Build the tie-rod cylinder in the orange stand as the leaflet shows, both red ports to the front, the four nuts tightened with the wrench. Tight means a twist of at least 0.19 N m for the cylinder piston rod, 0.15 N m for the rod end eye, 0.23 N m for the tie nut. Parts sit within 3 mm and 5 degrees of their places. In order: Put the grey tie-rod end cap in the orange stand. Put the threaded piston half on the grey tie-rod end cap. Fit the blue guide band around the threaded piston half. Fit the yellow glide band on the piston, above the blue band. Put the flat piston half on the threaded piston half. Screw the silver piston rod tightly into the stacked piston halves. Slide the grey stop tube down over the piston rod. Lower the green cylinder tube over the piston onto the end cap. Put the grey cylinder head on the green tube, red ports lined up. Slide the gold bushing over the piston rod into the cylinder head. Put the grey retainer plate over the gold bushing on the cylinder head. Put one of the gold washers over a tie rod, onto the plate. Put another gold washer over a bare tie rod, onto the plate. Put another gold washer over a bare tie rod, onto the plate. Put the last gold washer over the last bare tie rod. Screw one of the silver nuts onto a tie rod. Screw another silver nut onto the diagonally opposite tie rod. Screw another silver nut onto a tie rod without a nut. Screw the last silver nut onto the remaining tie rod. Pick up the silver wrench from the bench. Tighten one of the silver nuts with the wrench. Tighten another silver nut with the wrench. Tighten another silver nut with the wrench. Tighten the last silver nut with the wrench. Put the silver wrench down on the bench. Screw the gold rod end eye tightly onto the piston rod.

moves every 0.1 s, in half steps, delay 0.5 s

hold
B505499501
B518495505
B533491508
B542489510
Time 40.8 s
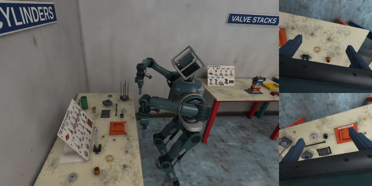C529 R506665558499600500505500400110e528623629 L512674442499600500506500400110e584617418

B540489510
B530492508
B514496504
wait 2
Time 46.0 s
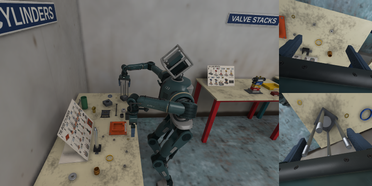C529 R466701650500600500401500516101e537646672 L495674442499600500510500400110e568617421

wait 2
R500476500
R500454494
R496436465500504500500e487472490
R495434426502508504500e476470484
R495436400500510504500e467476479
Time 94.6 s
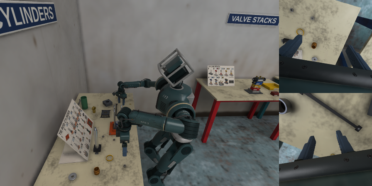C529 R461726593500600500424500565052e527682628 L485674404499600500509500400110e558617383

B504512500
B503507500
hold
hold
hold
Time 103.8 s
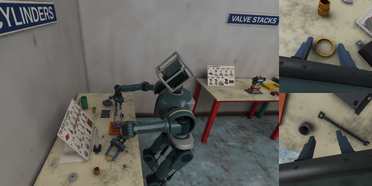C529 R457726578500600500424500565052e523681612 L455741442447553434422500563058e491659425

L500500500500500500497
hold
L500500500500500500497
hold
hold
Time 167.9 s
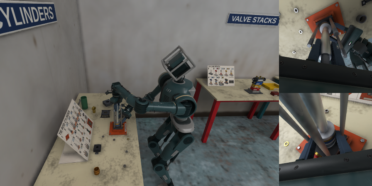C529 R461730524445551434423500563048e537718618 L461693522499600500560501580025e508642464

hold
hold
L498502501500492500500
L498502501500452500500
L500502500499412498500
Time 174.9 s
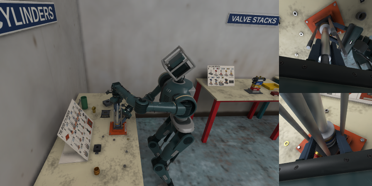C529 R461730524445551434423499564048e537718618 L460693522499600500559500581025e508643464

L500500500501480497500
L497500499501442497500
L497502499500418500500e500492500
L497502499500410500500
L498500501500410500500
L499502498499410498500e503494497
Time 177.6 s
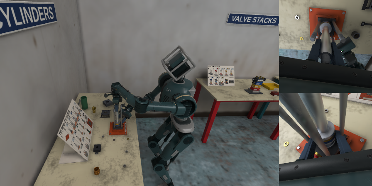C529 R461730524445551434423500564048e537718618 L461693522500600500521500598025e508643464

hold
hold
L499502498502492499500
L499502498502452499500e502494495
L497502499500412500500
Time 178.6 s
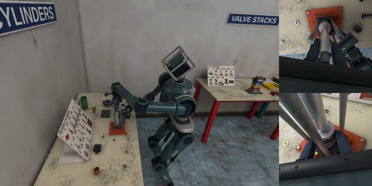C529 R461730524445552434423500564048e537718618 L461693522500600501506499600031e508642464

L499500498500388500500
L499500498500390500500
L499502498499398498500e503490501
L499502498499436498500
L500500500500478500500
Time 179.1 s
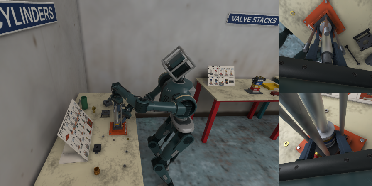C529 R461730524445552434423500564048e537718618 L461694522500600501417499555031e509640463

hold
hold
L500500500500500500469
hold
L500502500
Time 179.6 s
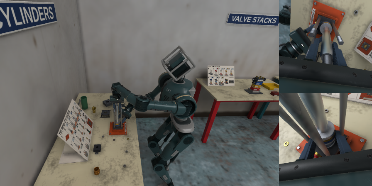C529 R461730524445551434423500564048e537718618 L461693522499600501402499479031e509638463

hold
L501502502501508497500
L501502502501548497500
L503502501500590500500
L503502501500608500500e499506498
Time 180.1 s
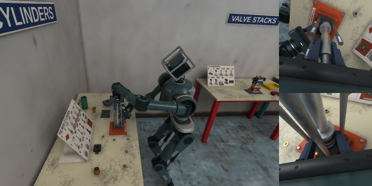C529 R461730524445551434423500564048e537718618 L461693522498600501403499477025e509638463

L501502502502612499500
L501502502502614499500
L501502502502614499500e500506500
L501502502502614499500
L502502504503614501500
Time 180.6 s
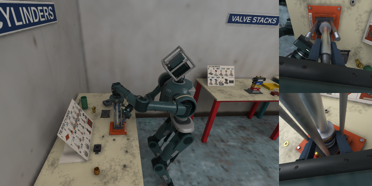C529 R461730524445551434423500564048e537718618 L461693522499600501405499530025e509640463

L502502504503614501500e498506501
L502502504502606499500
L502502504502566499500
L501502502504526498500
hold
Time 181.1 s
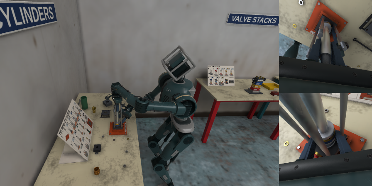C529 R461730524445552434423500564048e537718618 L461693522500600500479500598025e508642464

hold
L501502502502502499510
L501502502502502499506
hold
hold
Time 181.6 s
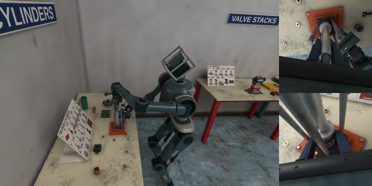C529 R461730524445552434423500564048e537718618 L461693522500600500528500596025e508643464

L500502500502492499500
L498502501502452499500
L497502499500408500500e500492500
L497500497500388500500
L499500498500386500500
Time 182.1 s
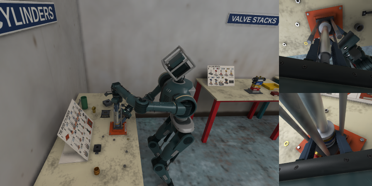C529 R461730524446552434423500564048e537718618 L461694523501600500529500596031e508643464

L499502498499386498500e502490499
L499502498499386498500
L499500498500386500500
L499500498500384500500e503490497
L499500498499384498500
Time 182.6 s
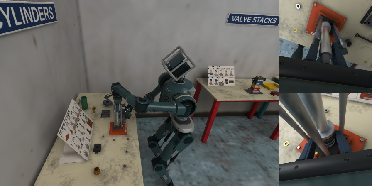C529 R461730524446552434423500564048e537718618 L461694522500600502452498588031e508642463

L500502500499386498500
L500502500499386498500e502488504
L500500500500386500500
L498500501500386500500
L499502498501384497500e502488504
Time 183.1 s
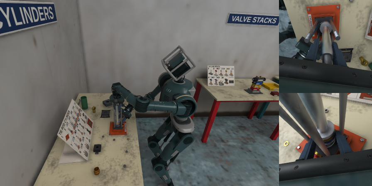C529 R461730524446552434423500564048e537718618 L461694522499600501400499498031e509639463

L500500500501384497500
L498500501500386500500
L498502501500386500500e502488504
L500502500499386498500
L500500500499386498500
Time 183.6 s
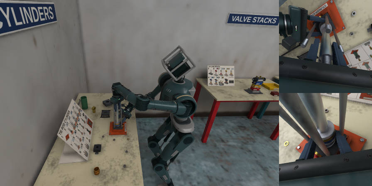C529 R461730524446552434423500564048e537718618 L461694522499600500456500410031e509636464

L497502499500386500500e502486506
L498500501500386500500
L498500501499386498500
L498502501499384498500e503488507
L497502499500392500500
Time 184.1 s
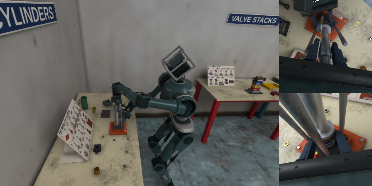C529 R461730524446552434423500564048e537718618 L462694523500600500550500413031e509634465

L497500499500434500500
L499500498500478500500
hold
hold
L500500500500500500469
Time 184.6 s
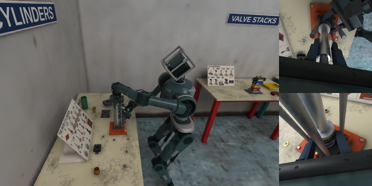C529 R461730524446551434423500564048e537718618 L461694523500600500599500513031e510630467

hold
hold
hold
L503500501501508497500
L503502501501550497500e498504501
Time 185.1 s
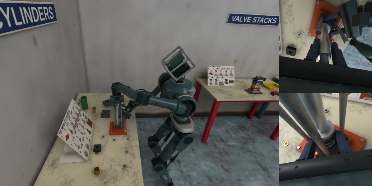C529 R461730524446551434423500564048e537718618 L461694523500600500597500523031e510630467

L503502501501594497500
L503502501501614497500
L504502498501616497500e499512492
L504502498502618499500
L502502499500618500500
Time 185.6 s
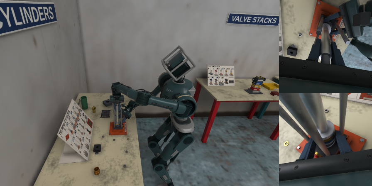C529 R461730524446552434423500564048e537718618 L461694523499600500600501508025e510630467

L502502499500616500500e498512494
L502502499502616499500
L502502499500618500500
L500502500500618500500e497510499
L498502501502616499500
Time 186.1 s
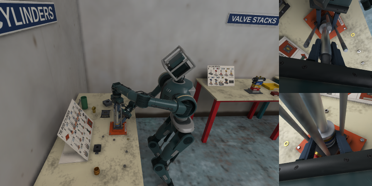C529 R461730524445552434423500564048e537718618 L461694522499600500555500416025e510634465

L500502500502616499500
L501502502503618501500e497512497
L499504503502618499500
L500504504503616501500e497510499
L501504502503616501500
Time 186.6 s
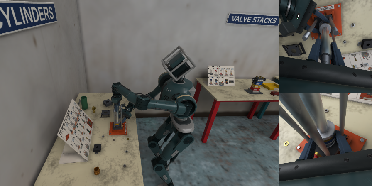C529 R461730524445551434423500564048e537718618 L461694522499600500451500413025e509637464

L501504502502618499500e499508498
L499504503502618499500
L501504502502616499500
L501504502504616498500e499508498
L501504502504618498500
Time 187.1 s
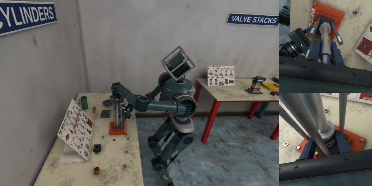C529 R461730524445551434423500564048e537718618 L461694522499600500400499503025e509640463

L502504504502616499500
L502504504502616499500e500506500
L502504504502610499500
L501504502502568499500
L501504502503524497500
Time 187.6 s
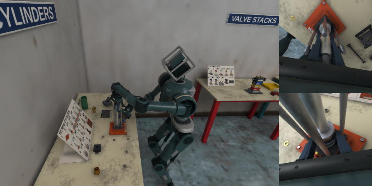C529 R461730524446552434423500564049e537718618 L461694522500600501457499590025e508642464

hold
L503504503502502499500
hold
hold
L501504502503502497510
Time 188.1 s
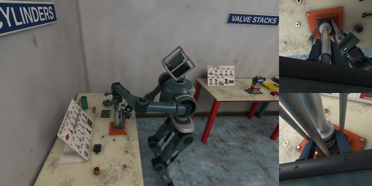C529 R461730524446552434423500564048e537718618 L461694522500600500528500596025e508643464

L501504502503502497506
hold
hold
L499502498500490500500
L497502499500450500500
